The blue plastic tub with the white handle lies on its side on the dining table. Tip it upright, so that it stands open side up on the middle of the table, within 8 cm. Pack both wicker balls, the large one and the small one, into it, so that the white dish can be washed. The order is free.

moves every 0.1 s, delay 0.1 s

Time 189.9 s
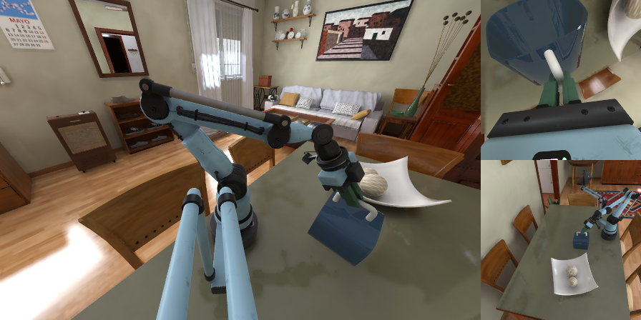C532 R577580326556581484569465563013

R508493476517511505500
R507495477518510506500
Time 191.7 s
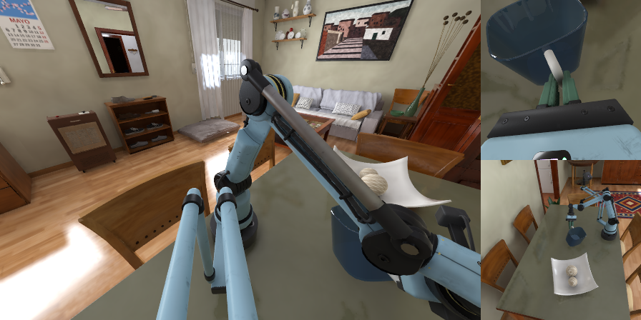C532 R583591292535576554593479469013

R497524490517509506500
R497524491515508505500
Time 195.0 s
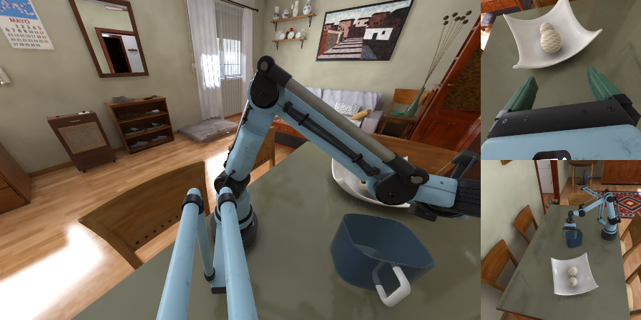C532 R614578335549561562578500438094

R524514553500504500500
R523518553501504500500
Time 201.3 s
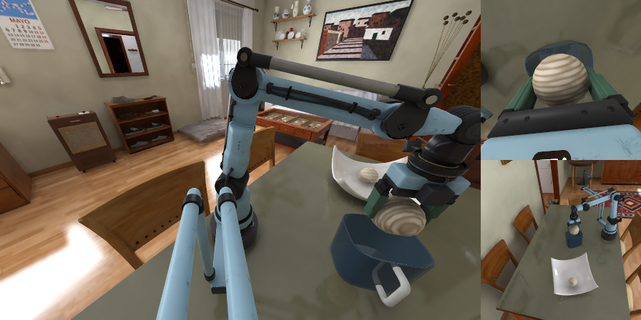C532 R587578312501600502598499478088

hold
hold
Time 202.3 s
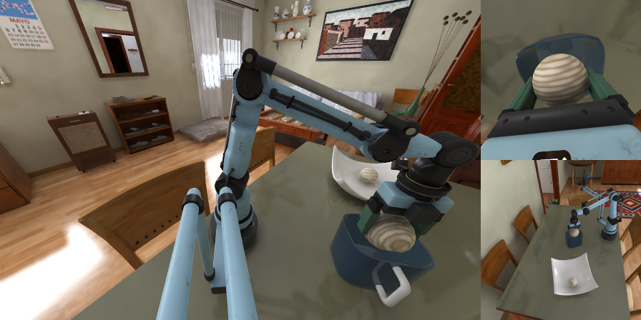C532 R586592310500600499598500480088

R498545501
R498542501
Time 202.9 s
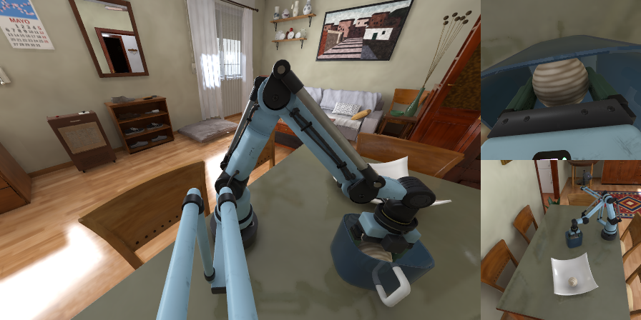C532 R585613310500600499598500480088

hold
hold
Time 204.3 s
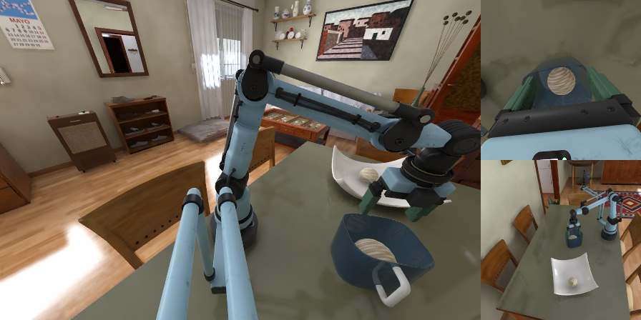C532 R595583323507598518597498476094

R541504555538509487500
R541505554538508487500
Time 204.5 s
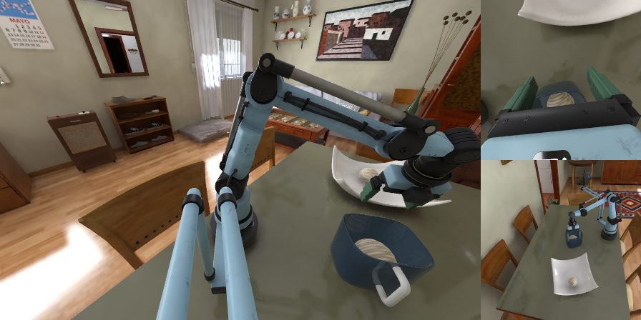C532 R603584334515591539595497470094

R541507554537508488500
R541509553530507490500
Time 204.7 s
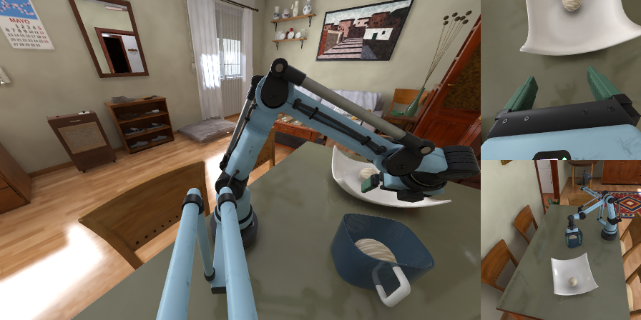C532 R610585344525577559593497464094

R539512551521505493500
R538515550512503496500
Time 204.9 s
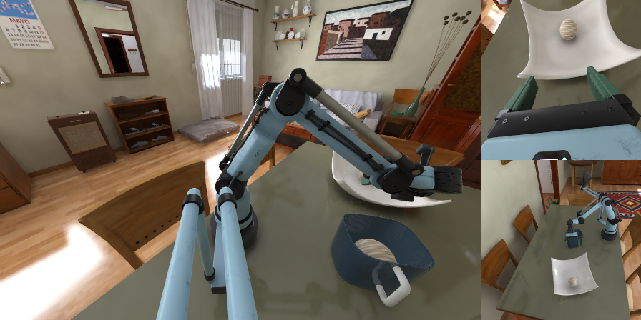C532 R620587357534558574591499458094

R537518550505501498500
R537521549
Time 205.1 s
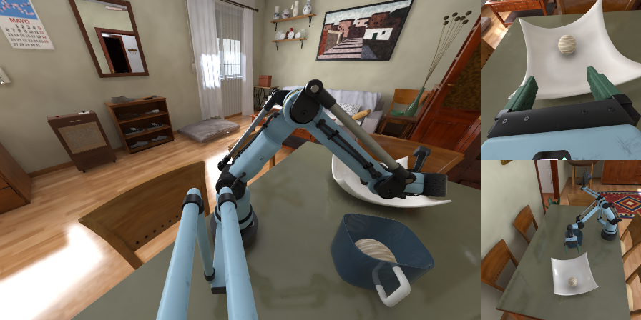C532 R627590366536552577590501457094

R536523548
R533524545
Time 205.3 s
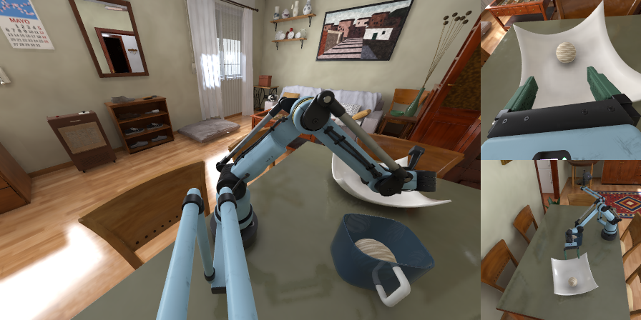C532 R632592373536552577590500457094

R530525542
R523524534
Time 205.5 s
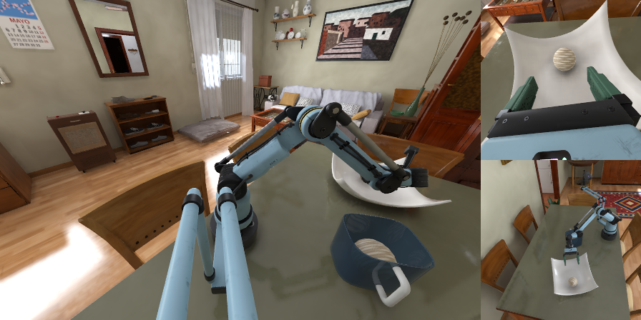C532 R640598384536552577590500457094

R516521525
R508513513
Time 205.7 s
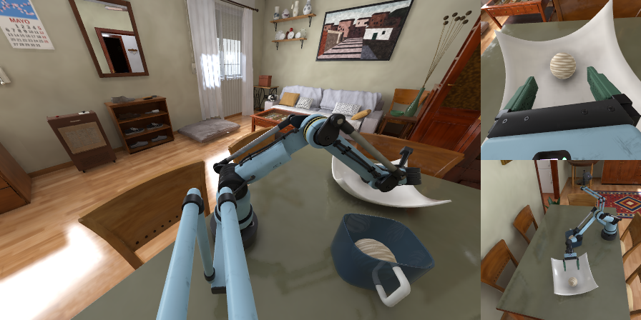C532 R644601389536552577590500457094

R504506505
hold
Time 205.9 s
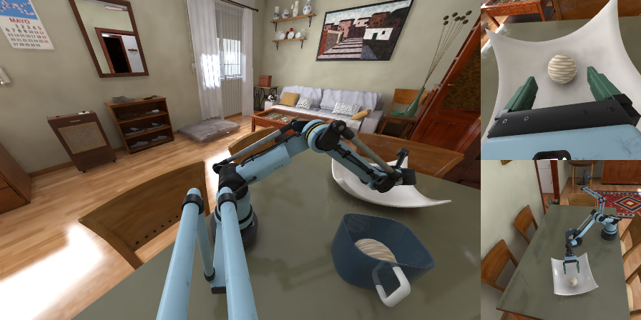C532 R646604392537552577590500457094

hold
hold
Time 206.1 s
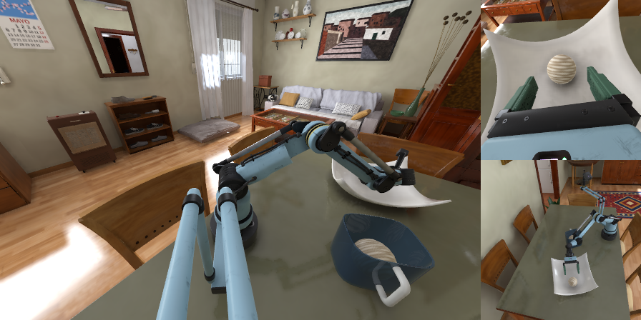C532 R646605392537552577590500457094

R503508507500500500492
R506516515
R510522523
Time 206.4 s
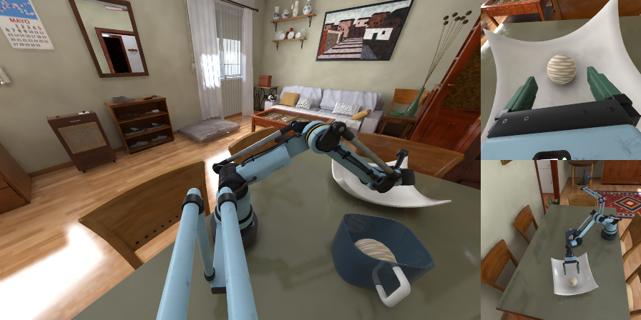C532 R646605392537552577590500457094

R511520524
R510516521
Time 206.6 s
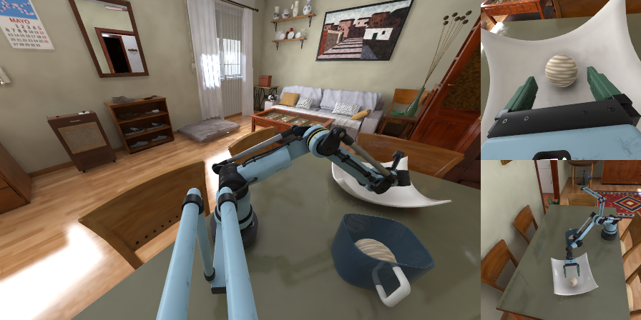C532 R648609397537552577590500457091

R507511516
R505507510
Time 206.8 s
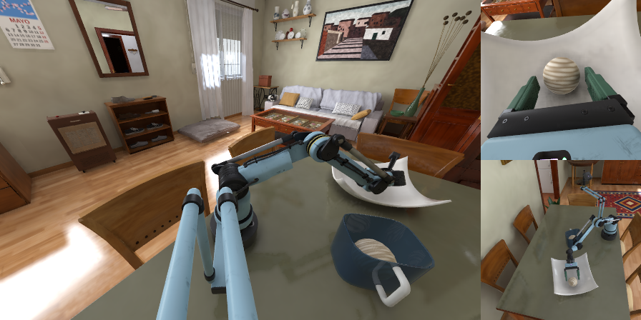C532 R650613401537552577590500457086

R503505506
R502503503
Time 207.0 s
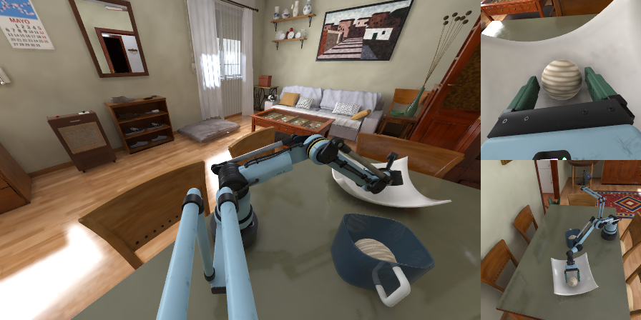C532 R651614403537552577590500457086

hold
hold
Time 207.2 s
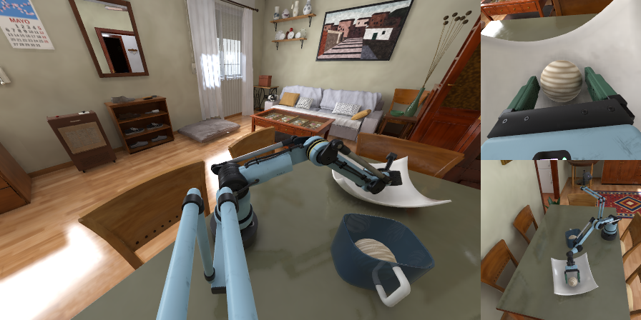C532 R651615404537552577590500457086

R500499500500500500460
R500500500500500500460
R500500501500500500460
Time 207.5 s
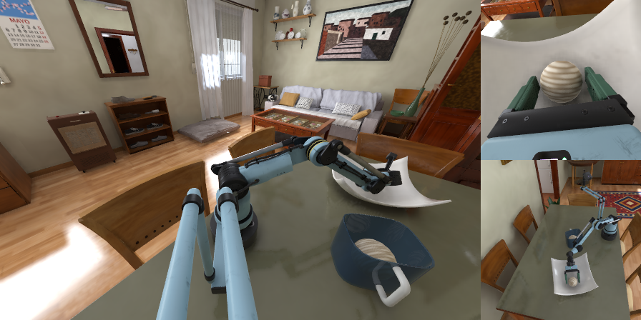C532 R651615404537552577590500457086

hold
R500500501500500500460
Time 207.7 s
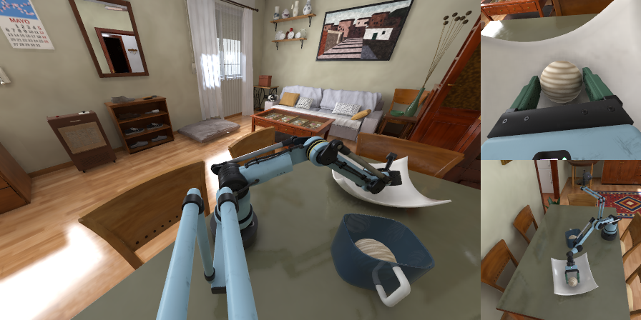C532 R651615404537552577590500457072

R500500500500500500460
R500500500500500500490
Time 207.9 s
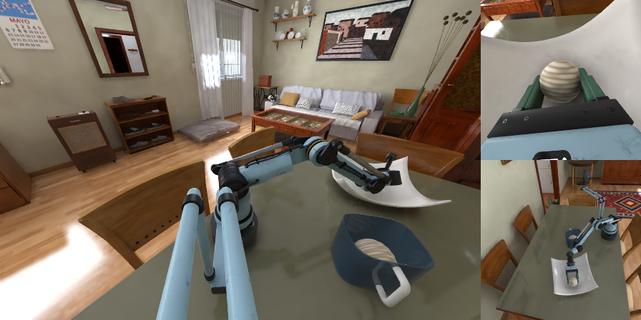C532 R651615404537552577590500457064

R500500500500500500490
R500500500500500500490
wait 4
R498491495498497499500
R495480488495493497500
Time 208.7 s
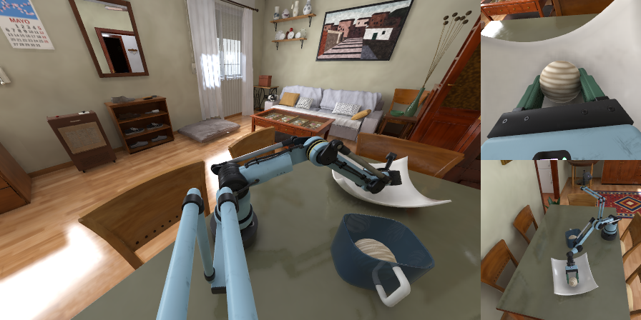C532 R651615404537552577590500457064

R490471476491487496500
R485468465489483494500
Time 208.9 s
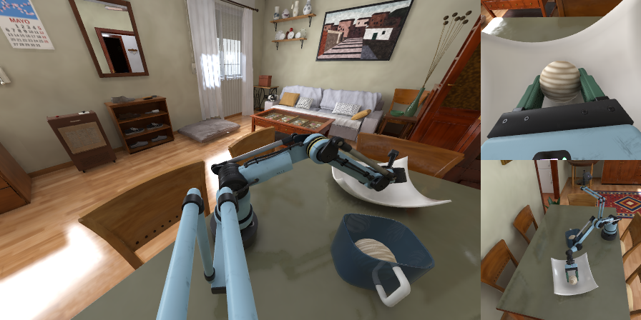C532 R650611402534555577592496462064

R480467456487479493500
R476469451485476493500
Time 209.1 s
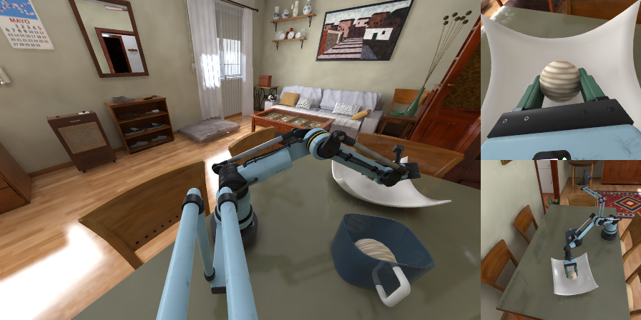C532 R647604394527559576596490474064

R473473448484474493500
R471476446483473492500
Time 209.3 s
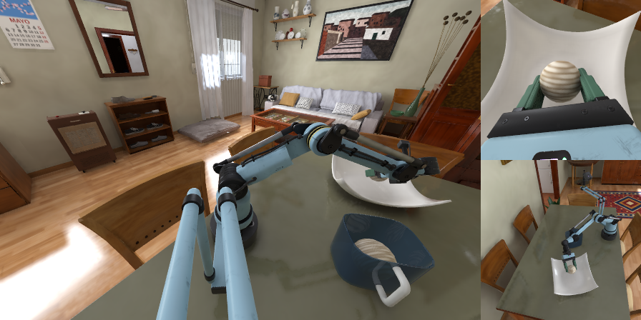C532 R641597383516568572598482495064

R469478445483472491500
R468479445482472491500
